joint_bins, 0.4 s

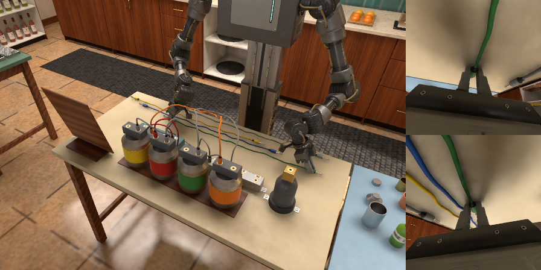R joints 3 27 -41 98 2 -104 -48, 340 -329 15, -4 -50 -86, 100 -7 0, 14. L joints -3 29 -22 96 -24 -95 -43, 351 419 15, 0 51 -86, -100 0 0, 15. Torso joints 926. Base. Camera 1361 451 935, -67 -38 -63, -50 87 0

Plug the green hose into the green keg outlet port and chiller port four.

128 129 129 132 128 125 128 1 126 127 133 133 127 123 125 0 128 128 128 128
